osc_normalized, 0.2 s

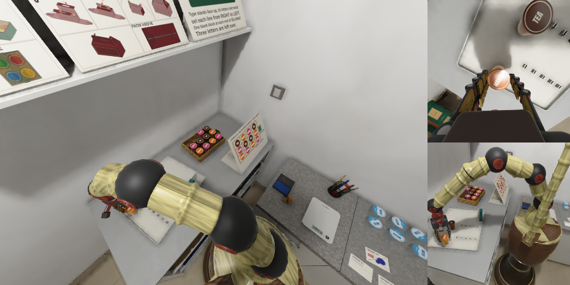R 437 541 899, 0 0 -100, -29 -96 0, 52. Base. Camera 51 175 1751, 62 -21 -75, -32 -95 1

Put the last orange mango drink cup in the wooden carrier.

[0.004, -0.002, 0.110, 0.000, 0.000, 0.000, 0.34, 0.000, 0.000, 0.000]
